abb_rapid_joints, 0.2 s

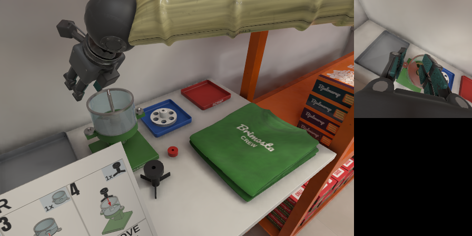R joints 139 19 63 94 103 49 51, 820 109 293, 64 29 -71, 41 -91 -1, 42. Torso joints 398. Base. Camera 314 109 558, 71 -32 -63, -43 -90 -2
MoveAbsJ [139.2,19.0,62.6,93.7,102.9,48.9,50.5], vmax, fine, tool0;
g_MoveTo 42.0;
Set_torso [398.1];
Set_base [0.0,0.0,0.0];

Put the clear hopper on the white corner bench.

MoveAbsJ [139.3,19.2,62.4,94.1,102.5,48.6,50.9], vmax, fine, tool0;
g_MoveTo 39.0;
Set_base [0.1,0.0,0.0];
